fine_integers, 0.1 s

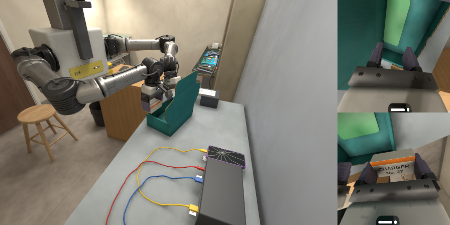R 562 -16 945, 0 0 -100, -4 -100 0, 85. L 596 126 928, 34 -16 -93, -94 2 -35, 49. Base. Camera 938 -526 1336, -40 72 -57, 85 52 5
56169,-1640,94534,31366,-662,-32,8455,59638,12624,92783,-20391,21335,-5331,4929,0,0,0

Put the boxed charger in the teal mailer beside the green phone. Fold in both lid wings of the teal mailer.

56874,4206,92934,31373,-667,0,8200,60493,17134,96869,-21452,22445,-6535,4523,3,-7,-2
